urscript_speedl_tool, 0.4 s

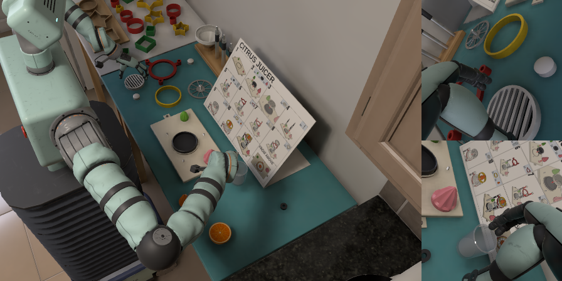R 44 1068 664, -1 100 0, 35 0 94, 65, tips 12 0 104, 17 78 106, 4 78 105. L -311 1162 1160, 0 100 0, -100 0 2, 81, tips 12 10 103, 18 -89 104, 3 -89 105. Base. Camera 1999, -1 81 59, 100 1 0

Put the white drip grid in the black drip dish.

speedl(in_tool([0.000, 0.000, 0.000, 0.00, 0.00, 0.00]), a=5) # right
rq_move(49) # right
set_thumb([0.000, 0.000, 0.000]) # right
set_index([0.000, 0.000, 0.000]) # right
set_middle([0.000, 0.000, 0.000]) # right
speedl(in_tool([0.001, 0.000, 0.047, 0.00, -0.02, 0.00]), a=5) # left
rq_move(0) # left
set_thumb([0.000, 0.000, 0.000]) # left
set_index([0.000, 0.000, 0.000]) # left
set_middle([0.000, 0.000, 0.000]) # left
set_base([0.000, 0.000, 0.000])
